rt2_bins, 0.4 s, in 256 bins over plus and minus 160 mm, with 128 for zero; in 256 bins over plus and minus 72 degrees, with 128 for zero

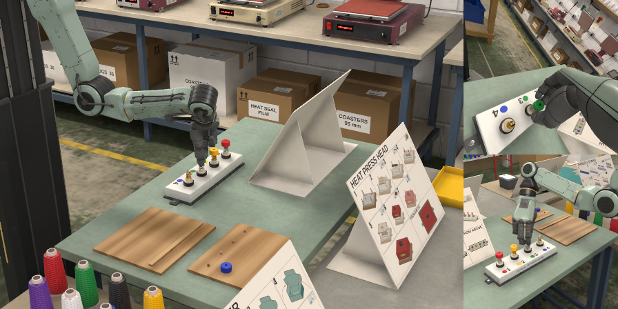R 463 196 100, 0 0 -100, -57 82 0, 31, tips 20 32 149, 31 81 150, 8 82 150, -14 48 79. Base. Camera 1587 -1248 988, -52 74 -43, 82 57 -2

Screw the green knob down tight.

0 127 128 128 128 128 127 195 128 130 128 128 125 128 128 126 128 128 128 128 128 128 128
